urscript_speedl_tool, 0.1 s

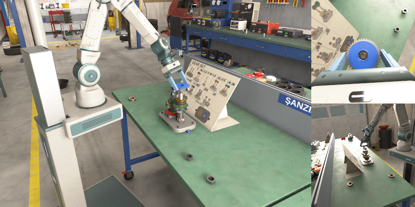R 119 417 1082, 47 82 -33, -57 0 -82, 92. Base. Camera 644, -1 43 90, 100 2 0

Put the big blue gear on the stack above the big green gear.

speedl(in_tool([-0.039, 0.007, 0.051, 0.00, 0.00, 0.00]), a=5)
rq_move(69)
set_base([0.000, 0.000, 0.00])
